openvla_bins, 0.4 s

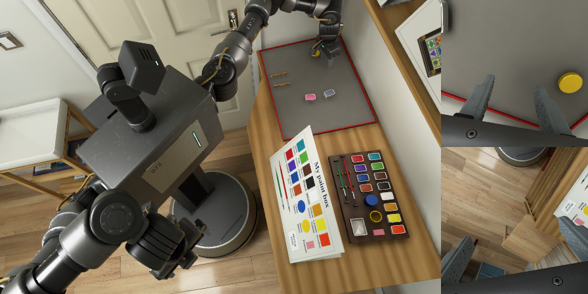R -74 239 670, 16 41 90, 66 -72 21, 110. L 475 -392 1312, 27 36 89, -36 -82 44, 52. Base. Camera 1178, -16 -41 -90

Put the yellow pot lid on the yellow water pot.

128 128 128 128 128 128 255 111 72 163 123 115 95 120 128 128 128
